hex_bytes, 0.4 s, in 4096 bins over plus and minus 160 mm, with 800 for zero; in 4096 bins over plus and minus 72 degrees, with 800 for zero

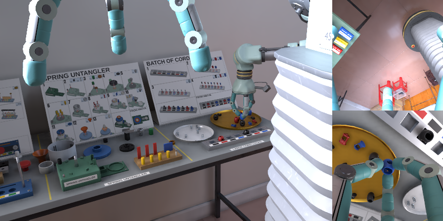R 290 480 1233, 0 100 0, -87 0 -50, 17, tips 0 -16 147, 15 8 147, -14 8 146. L -49 56 317, 0 100 0, -15 0 99, 142, tips 0 82 147, 71 -41 147, -71 -41 147. Base. Camera 553, -2 34 94, 100 5 0

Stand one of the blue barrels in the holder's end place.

A8F69382F7FE8088ECFC28008008008008008008008008008017F9803800800800000800800800800800800800800800800800800
